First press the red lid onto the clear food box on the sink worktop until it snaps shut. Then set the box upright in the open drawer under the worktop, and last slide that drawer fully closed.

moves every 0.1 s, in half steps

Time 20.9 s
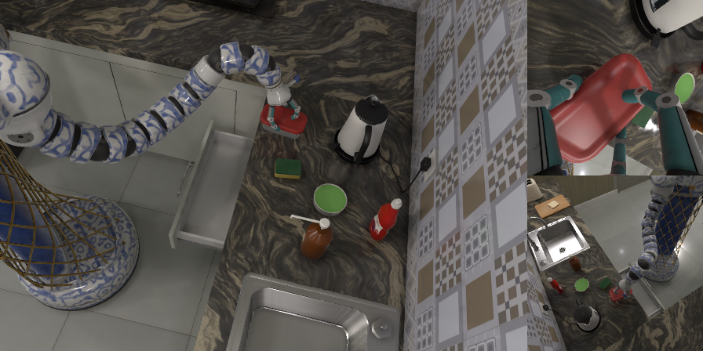C558 R546808504545588484509478403076t500442646i517510641m454539646e460780502

R380502527499454502500m517474499
R380500527496454502500
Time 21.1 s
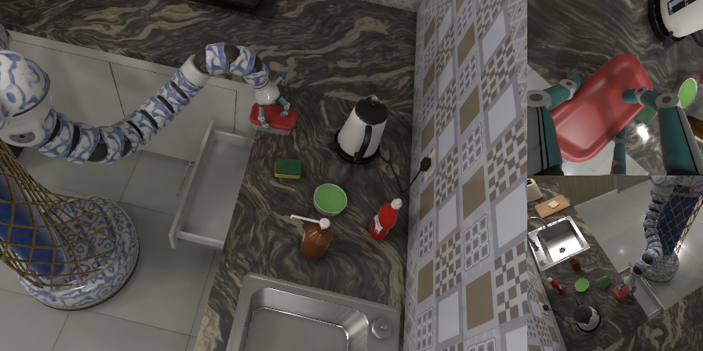C558 R537809506547588491522478405076t500442646i517510641m454539646e450783506

R376502532496454502500
R378500533496454502500
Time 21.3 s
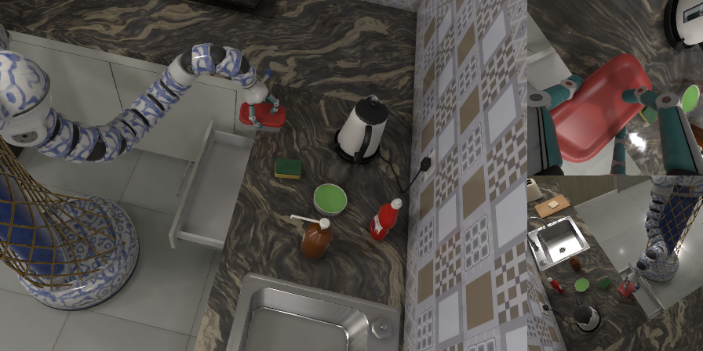C558 R527809509548588497535478409076t500442646i517510641m453538646e440785510

R382504531497454500500
R386508529499456502500m517474498
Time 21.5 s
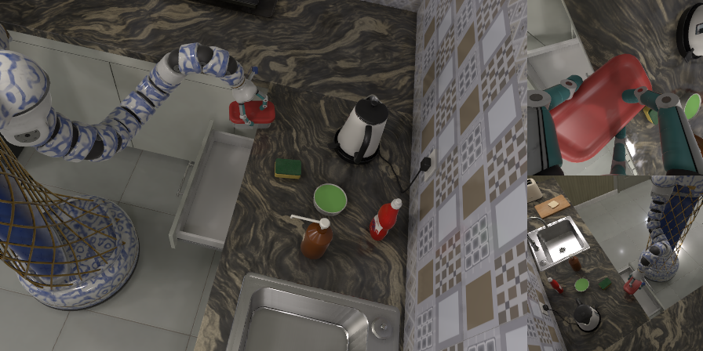C558 R517809512548588503547478415076t500442646i517510641m453538646e430785514

R390520530499456502500
R391540528499458502500
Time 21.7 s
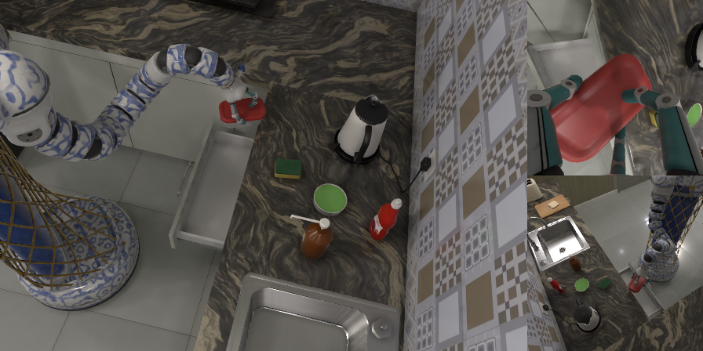C558 R508810514547588510558478421076t500442646i517510641m453538646e422786516

R405572526496462502500e397524510
R428600518497472500500
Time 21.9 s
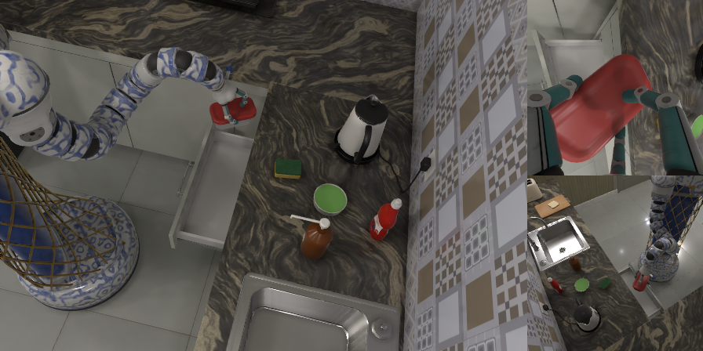C558 R500815517546588515567478429076t500442646i517510641m453538646e413788517

R456620513497482500500m517473498
R478632504
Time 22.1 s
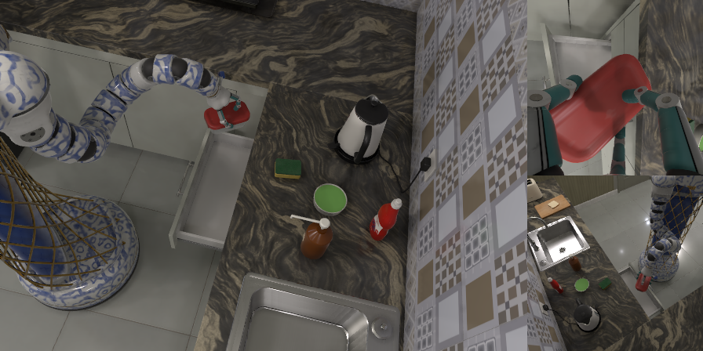C558 R495825518544588517571477434076t500442646i517510641m452538646e406792516

R492634501
R500636497e478588462
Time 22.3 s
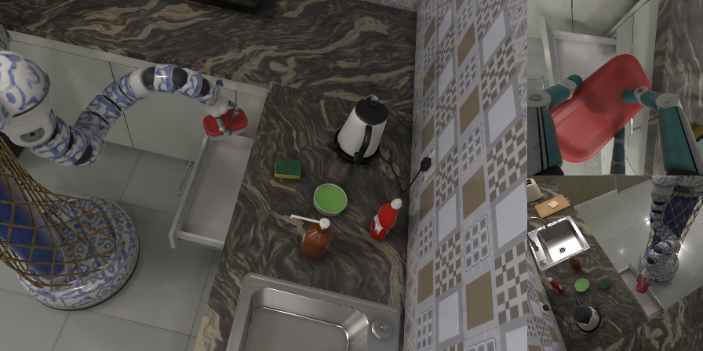C558 R495837518544588518572477435076t500441646i517510641m452537646e403799514

R501634498e487602456
R501636498e493602455
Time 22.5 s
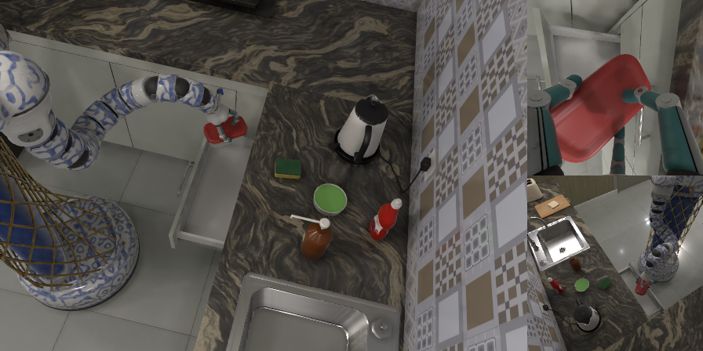C558 R495848518544588517572477435076t500441646i517510641m452537646e401807511

R500636497
R500636497
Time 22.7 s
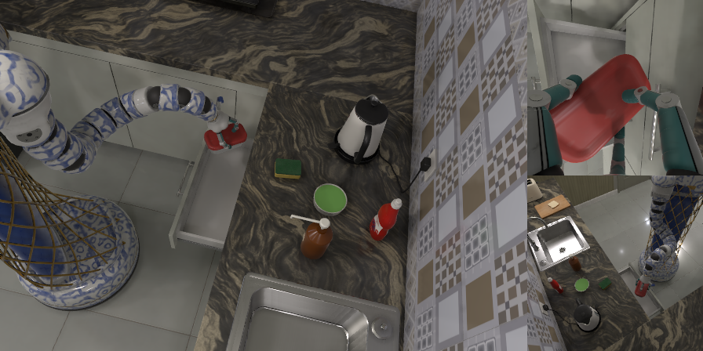C558 R496860518544588517572477435076t500441646i517510641m452537646e401815507

R500636500
R501636498
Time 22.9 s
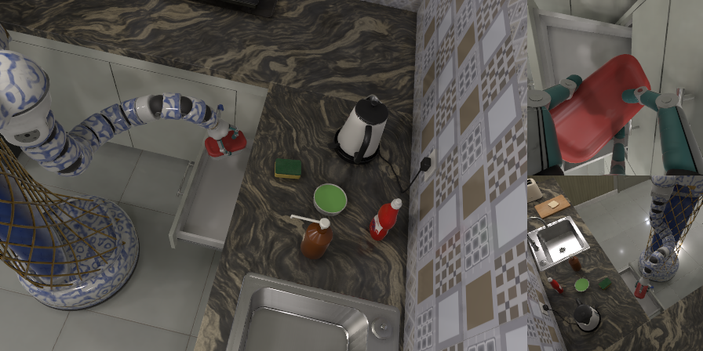C558 R496872518544588517572477435076t500441646i517510641m452537646e399822504

R501634498m517473498
R501636498
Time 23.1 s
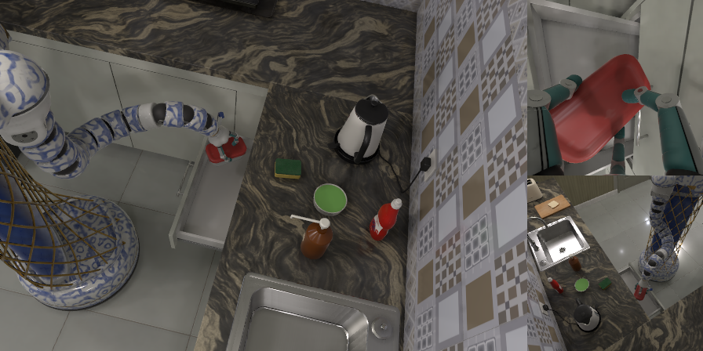C558 R496880518544588517572477435076t500441646i517510641m452537646e399828501

R500636497
R501636498
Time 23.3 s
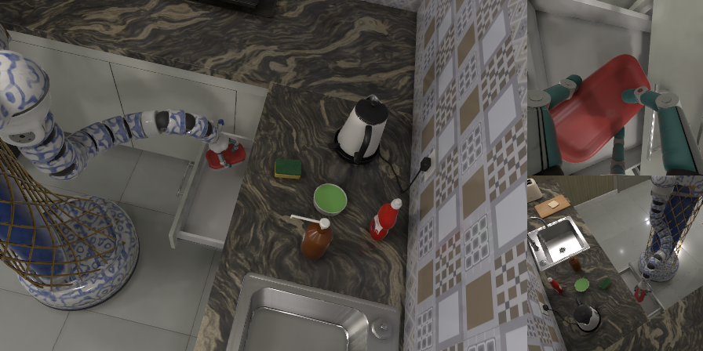C558 R496895518544588517572477435076t500441646i517510641m452537646e399834498

R502628497e513564468
R500622497502498501500e515556469
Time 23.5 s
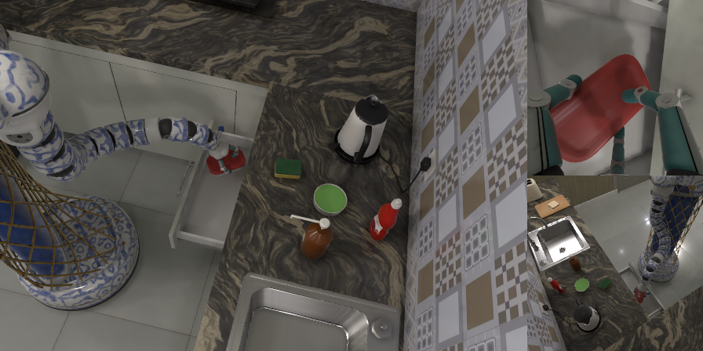C558 R497907518544588517572477435077t500441646i517510641m451537646e400840495

R500602497
R500584497
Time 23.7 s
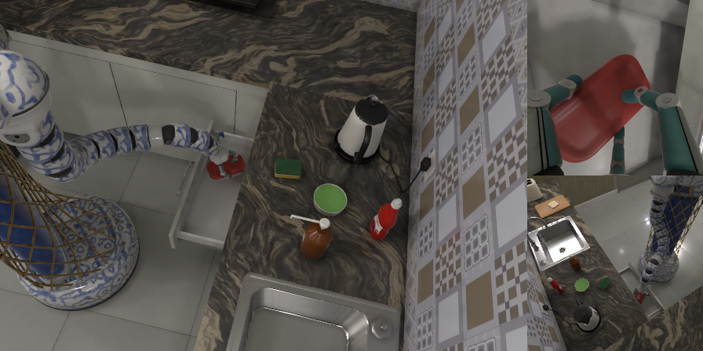C558 R497916518544588517572477435077t500441646i517510641m451537646e401844493

R498562496
R498540496
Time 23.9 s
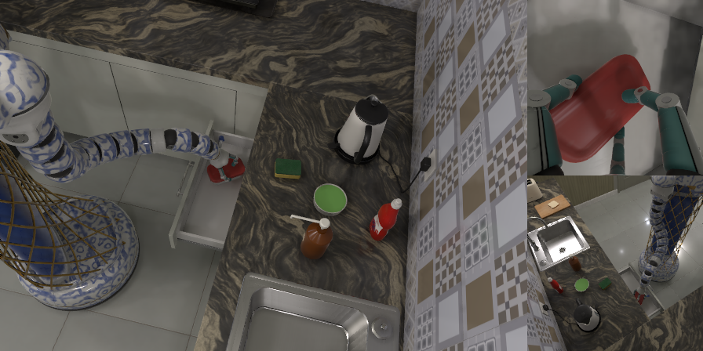C558 R497922518543588517573477435077t500441646i517510641m451537646e402847491

R500520497
hold
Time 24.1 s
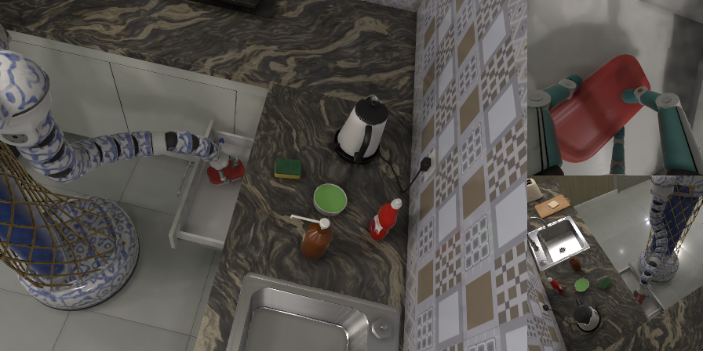C558 R497925518544588518572477435077t500441646i517510641m451537646e403848490

Rm517473498
hold
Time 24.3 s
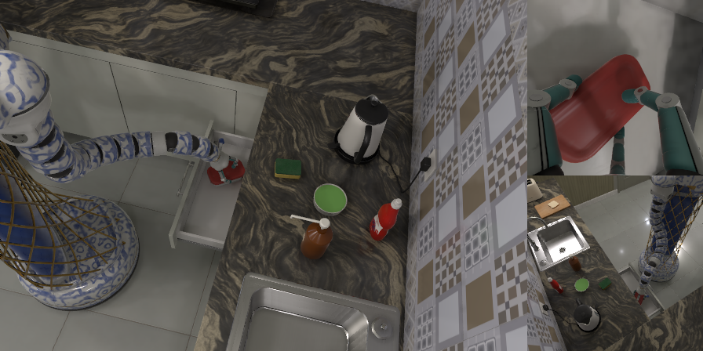C558 R497925517544588518572477435077t500441646i517510641m451537646e403848490

hold
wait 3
R498498503
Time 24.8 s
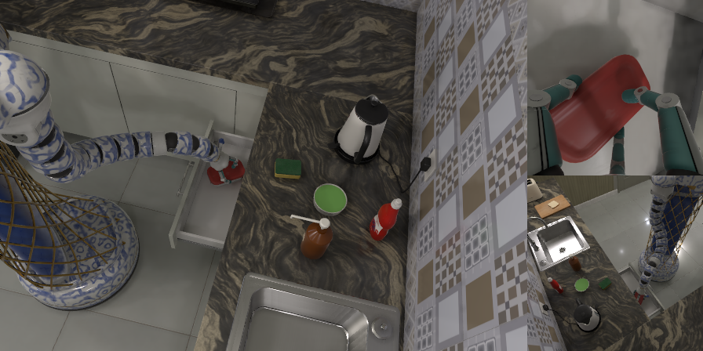C558 R497925517544588518573477435077t500441646i517510641m451537646e403848490

hold
hold
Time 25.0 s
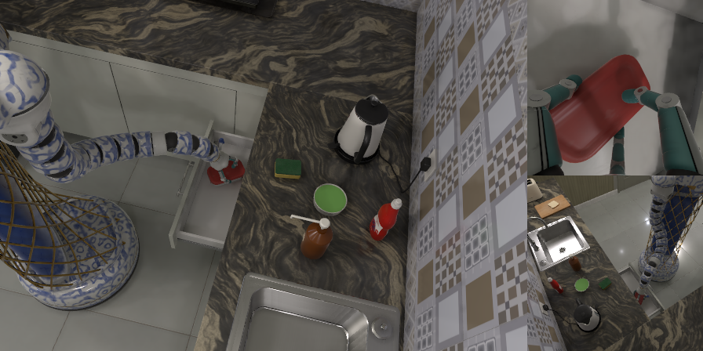C558 R497925518544588518573477435077t500441646i517510641m451537646e403848490

hold
Rt501519499m518475498
Rt500509500m510491500
Rt500499500m499500500
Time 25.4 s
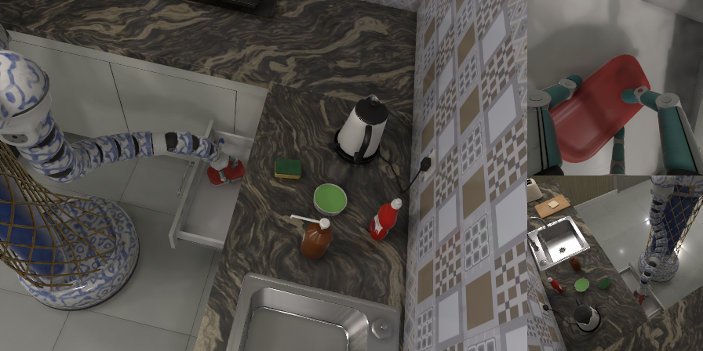C558 R497925518543588518573477435077t500441646i517510641m451537646e403848490

Rt500498500i502501500m498501500
Rt500496500i504502500m496501500
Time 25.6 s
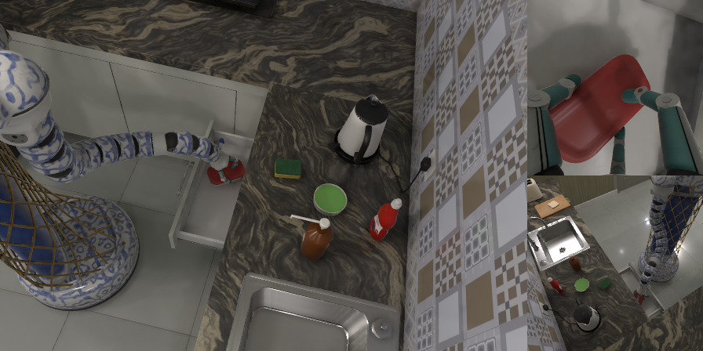C558 R497925518544588518573477435080t500439646i517510641m450539646e403848490

Rt500490500i519511504m489502501
Rt500489500i532519505m485501500
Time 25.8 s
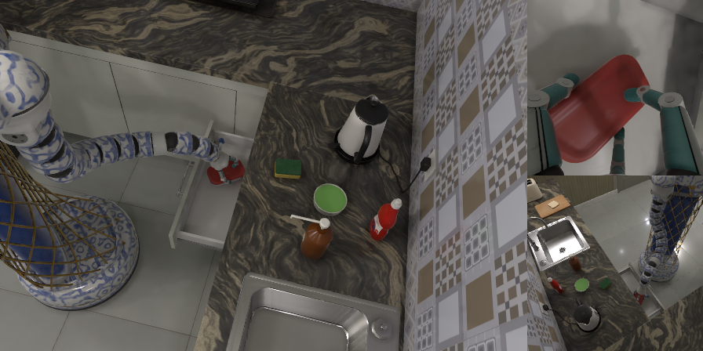C558 R497925518543588518573477435089t500435646i523513642m446539646e403848490

Rt500496500i531518504m492498500
Rt500505500i521512501m500495500
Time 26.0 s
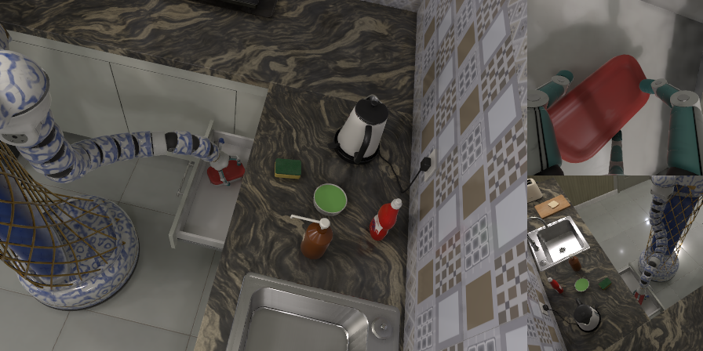C558 R497925518543588518573477435111t500429646i540523646m438540646e403848490

Ri510506500m506494500
Rm506495500
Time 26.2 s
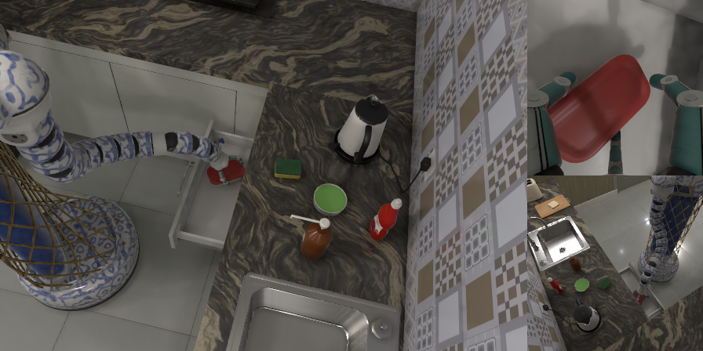C558 R497925518543588518573477435115t500434646i553531647m440536646e403848490

R496490499t500493500i509505500m497501500
R492474501
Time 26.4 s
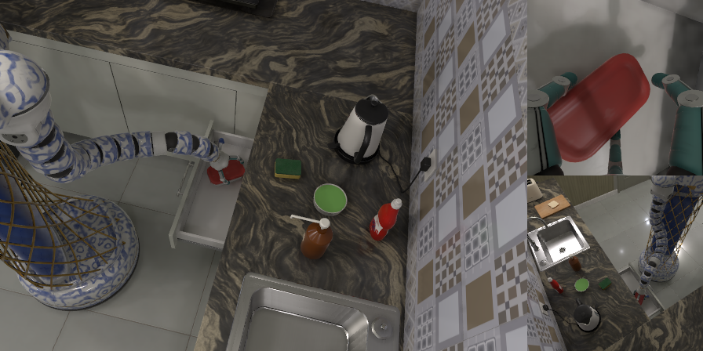C558 R497925518543588518573477435117t500433646i556533647m442534646e403848490

R485448504
R477426505
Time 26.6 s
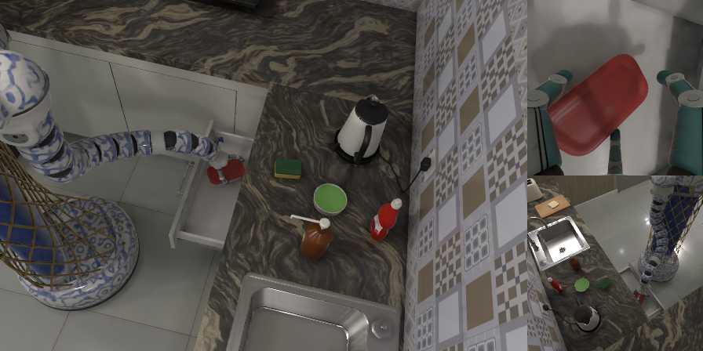C558 R496922518543588518573478435128t500428646i562536647m438536647e401847491

R456414510500502500500
R427418517500504500500i501500500
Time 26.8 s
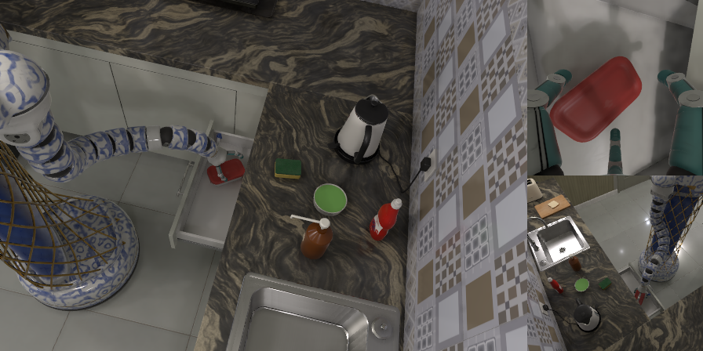C558 R493915519543588519573478435129t500427646i562536647m437536647e398843494

R401438518498508499500
R381464523497510500500
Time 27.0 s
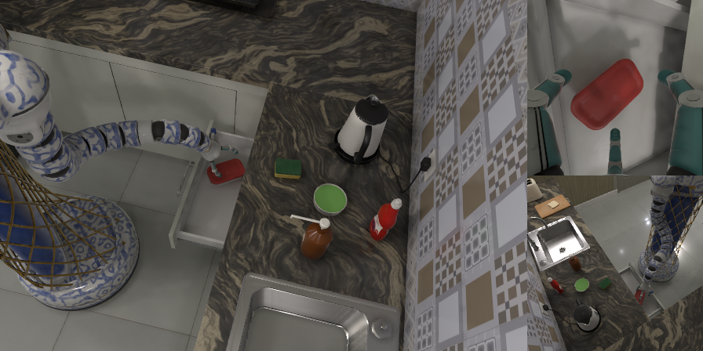C558 R486909520544588518572478434129t500427646i563536647m437536647e389839497

R371486523497512500500e374464528
R364496526497512500500
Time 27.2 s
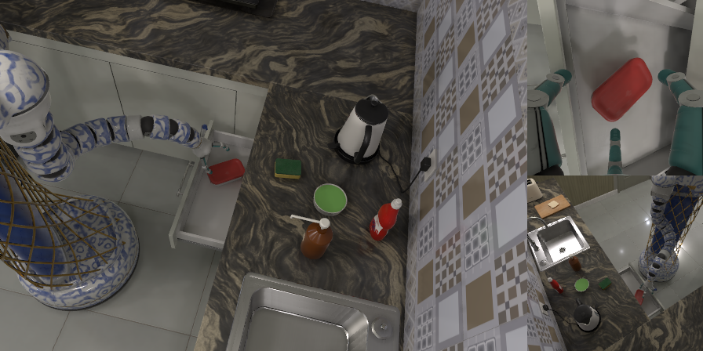C558 R478907521544588517570478432129t500427646i563536647m437536647e379837499

R365496524497512500500
R365498524497512500500
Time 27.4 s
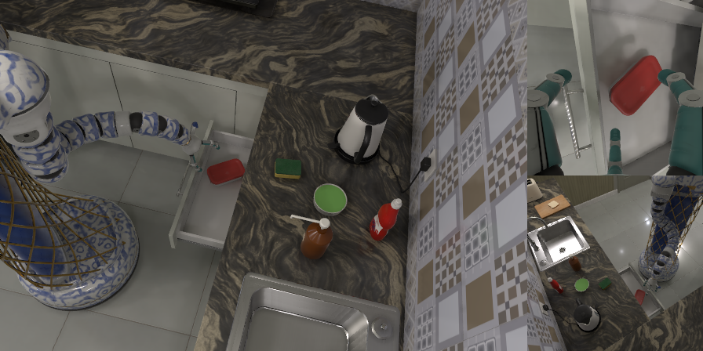C558 R464907524544588515567478429129t500427646i563536647m437536647e368834501

R362506524496510502500
R367512525497510500500
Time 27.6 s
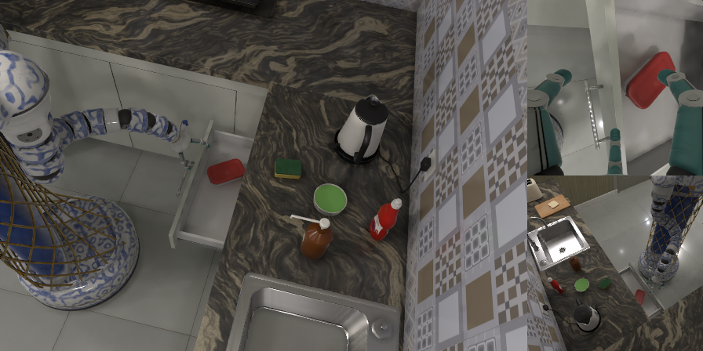C558 R453907526544589513565478428129t500427646i563536647m437536647e358831501

R389536521497510500500e410526470
R417572517e445578453
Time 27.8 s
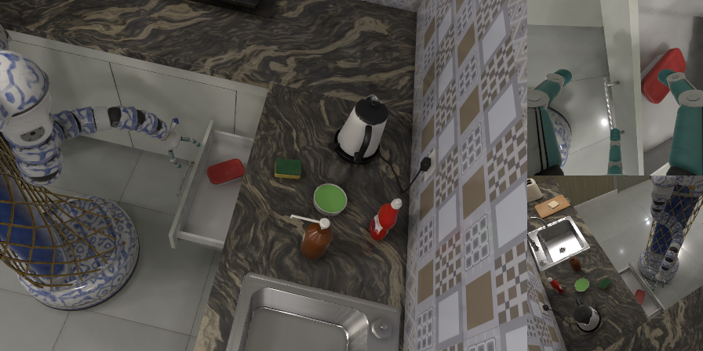C558 R442909528544589511563478426129t500427646i563536647m437536647e350831500

R451598510e480602449
R478608504e505592459
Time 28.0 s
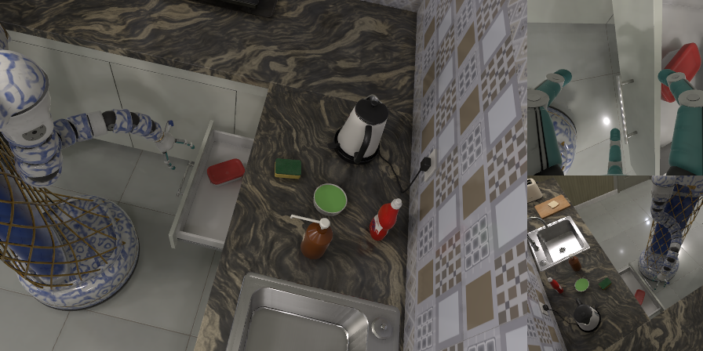C558 R438915529545589510562477425129t500427646i563536647m437536647e347840495

R493596500
R498578496
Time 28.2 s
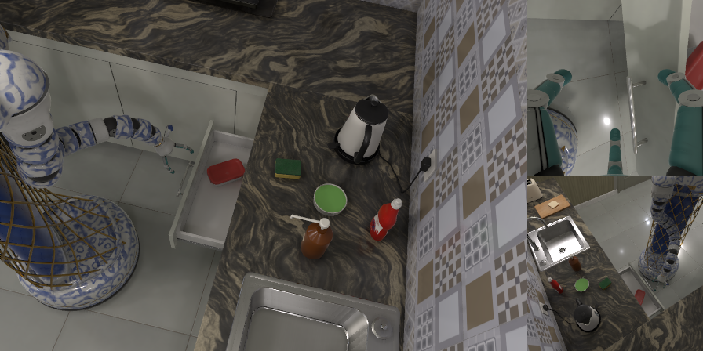C558 R437926529545589509562477425129t500427646i563536647m437536647e348846492

R497552498502500501500
R498528499
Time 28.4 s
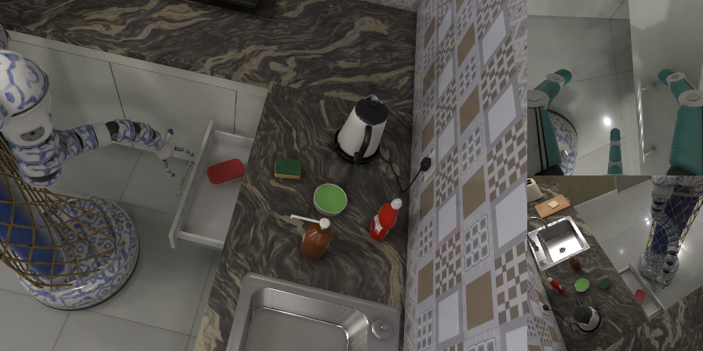C558 R436931529545589509562477425129t500427646i563536647m437536647e349849491

hold
hold
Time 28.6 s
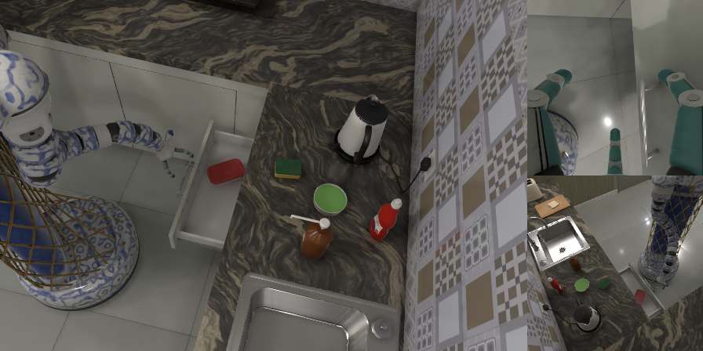C558 R436932529545589510562477425129t500427646i563536647m437536647e349850491

hold
hold
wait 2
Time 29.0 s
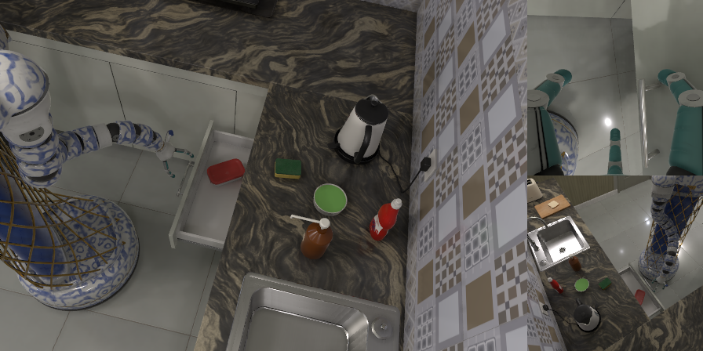C558 R436933529544589510562478425129t500427646i563536647m437536647e349850491

R500498500
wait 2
R511500498
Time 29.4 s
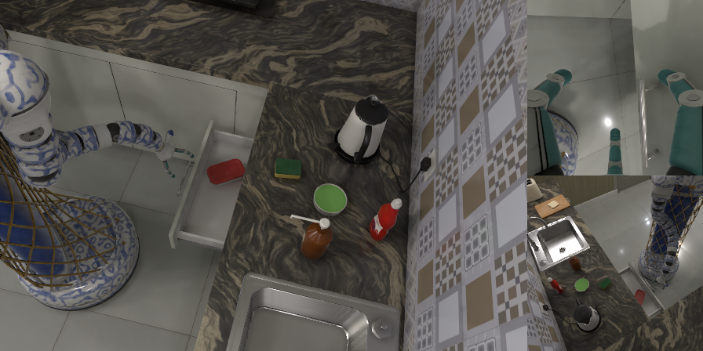C558 R436932529544589510562478425129t500427646i563536647m437536647e349850491

R526500494
R544500490
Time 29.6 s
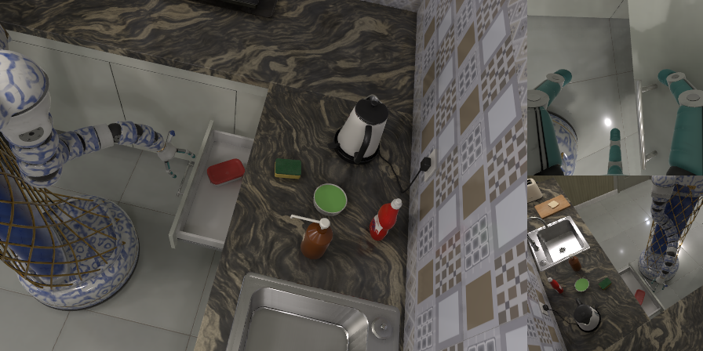C558 R439933528544589510562478425129t500427646i563536647m437536647e351850491

R558498487
R573498483
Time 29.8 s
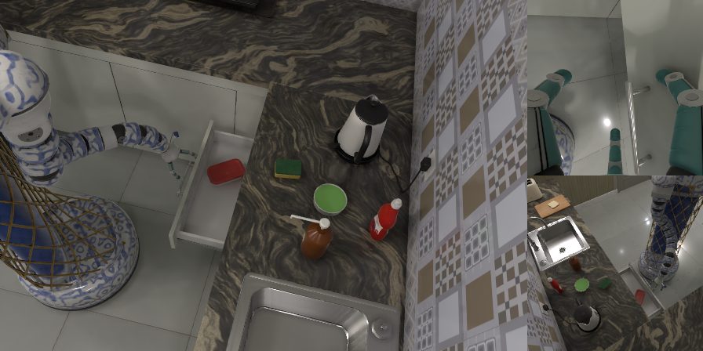C558 R443933527544589510562477425125t500427646i559531648m437536647e354851491

R589496482
R607498478i506508498
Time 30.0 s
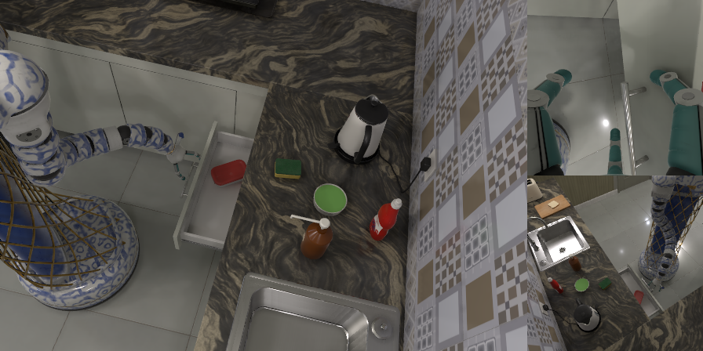C558 R451932526545589510562477425123t500427646i557528648m437536647e359853491

R619500474i508510497
R620498473i510512497
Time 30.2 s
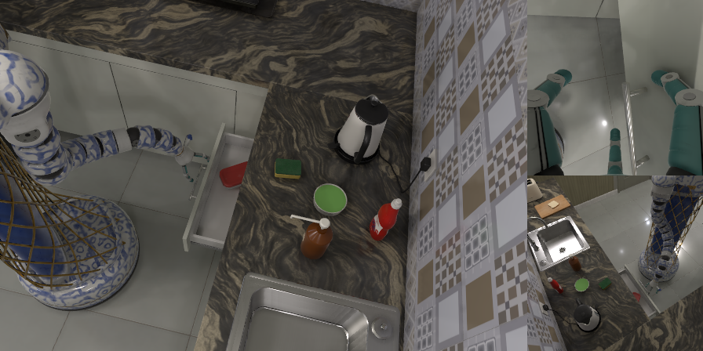C558 R460933524544589510562477425125t500427646i558530648m437536647e367854491

R621498471i510512497
R626494472i509512497
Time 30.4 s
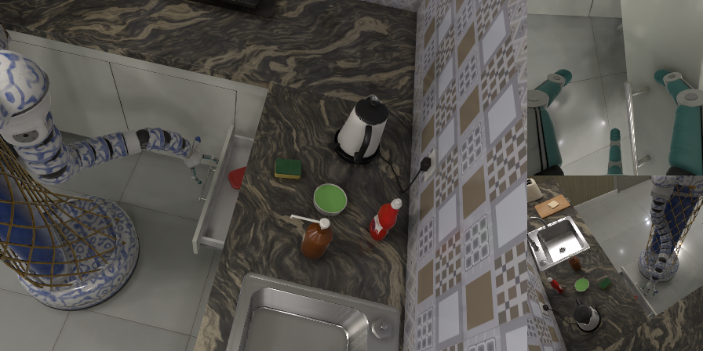C558 R470933522544589510562477425126t500427646i560532648m437536647e376856490

R626494472
R624494471i510512496
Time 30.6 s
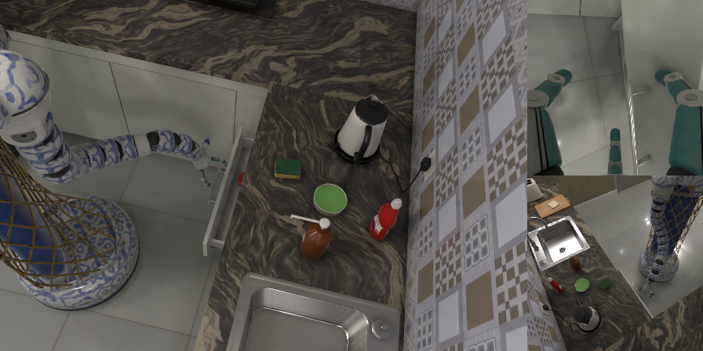C558 R480933519544589510562477425127t500427646i561534647m437536647e386856489

R623494472i510512496
R621492471i510511495
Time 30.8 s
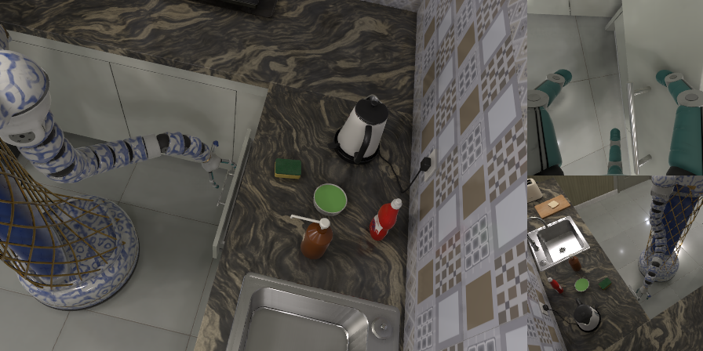C558 R490933517544589509562477425128t500427646i562535647m437536647e396856488

R616492472501500498500i510512495
R605492477
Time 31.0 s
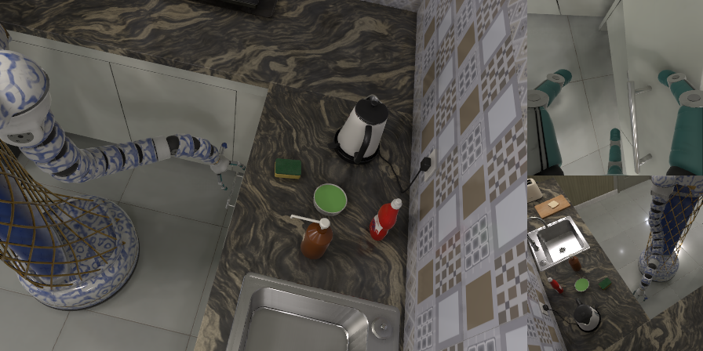C558 R497933516544589510562477425129t500427646i562537647m437536647e405856486

R591494479i509510496
R576492483
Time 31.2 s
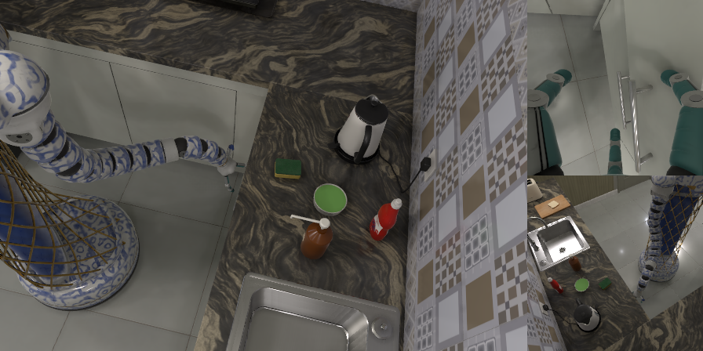C558 R507933513544589509563477426131t500427646i564540646m437536647e413855484

R559494486i507507497
R541494490i506505497
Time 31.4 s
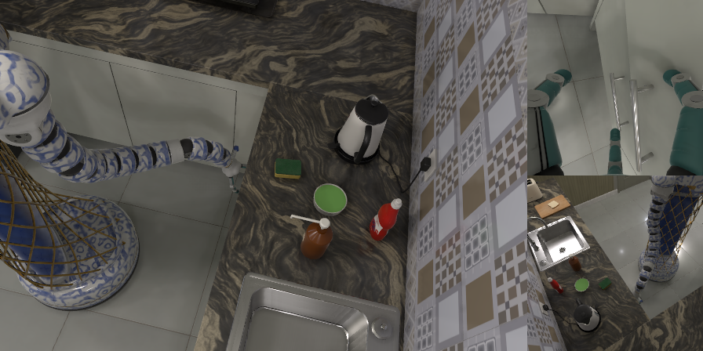C558 R512933512544589510562477425134t500427646i567542645m437536647e419854482

R529494494i505503498
Ri499498501
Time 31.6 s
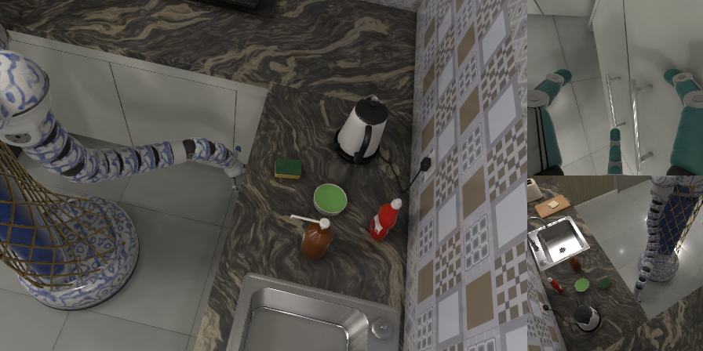C558 R514932512545589510562477425133t500427646i566540645m437536647e421854482

R504496498i500499501
R479496505i501500500
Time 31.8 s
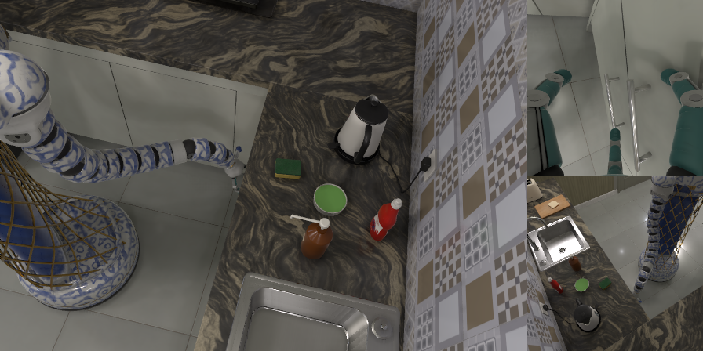C558 R514932511545589510562477425131t500427646i565538646m437536647e422854481

R453492511i501501500
R420486519i499499500
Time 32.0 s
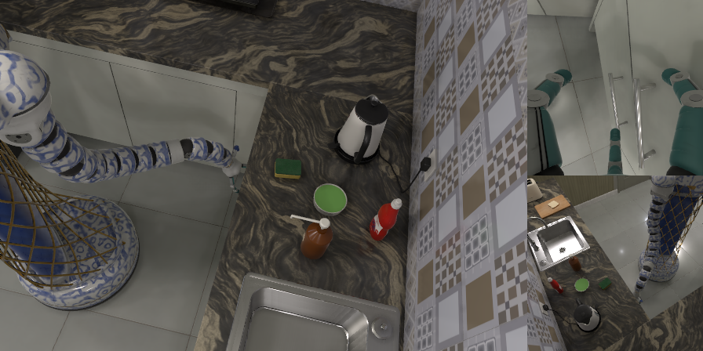C558 R510932512544589510563477425132t500427646i566539646m437536647e419854482

R403482522i497498501
R399486524
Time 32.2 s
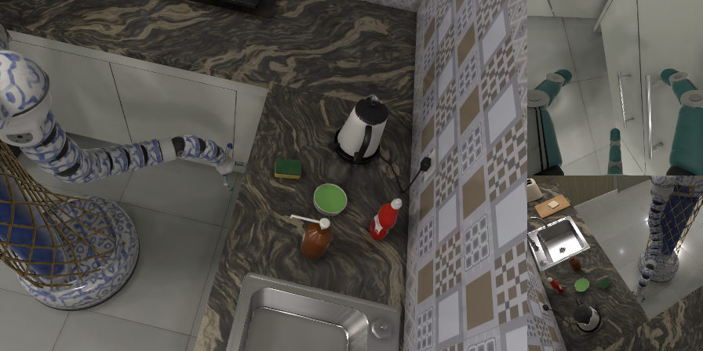C558 R502930514544589511563478425131t500427646i565538646m437536647e411855484

R412488520i498498501
R434492514
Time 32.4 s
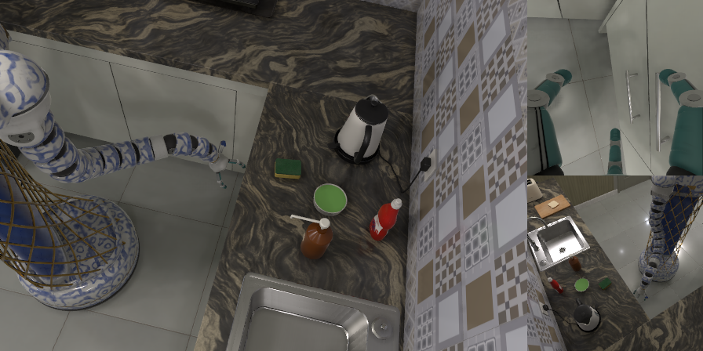C558 R495929516544589511562478425130t500427646i564537647m437536647e403855486

R451496510
R475494507
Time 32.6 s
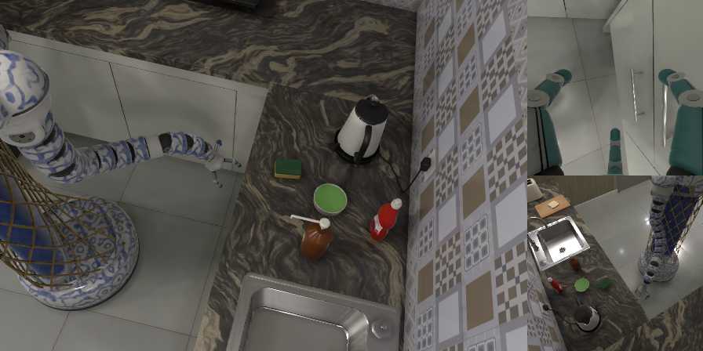C558 R491929517544589510562478425129t500427646i563536647m437536647e398855487

hold
R494496501
